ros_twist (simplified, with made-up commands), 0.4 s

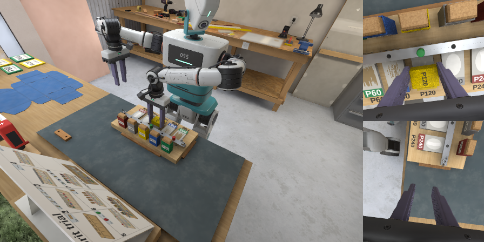R 371 -241 1051, 0 1 -100, 100 -1 0, 37. L 396 9 915, 1 1 -100, -2 -100 -1, 59. Base. Camera 923 427 1512, -67 -35 -65, -52 85 8

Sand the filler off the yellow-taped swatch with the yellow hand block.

right_twist: {linear: {x: 0.000, y: 0.000, z: 0.000}, angular: {x: 0.00, y: 0.00, z: 0.00}}
right_gripper: {position: 0.037}
left_twist: {linear: {x: 0.002, y: -0.001, z: 0.000}, angular: {x: 0.00, y: 0.00, z: 0.00}}
left_gripper: {position: 0.049}
cmd_vel: {linear: {x: 0.000, y: 0.000}, angular: {z: 0.000}}
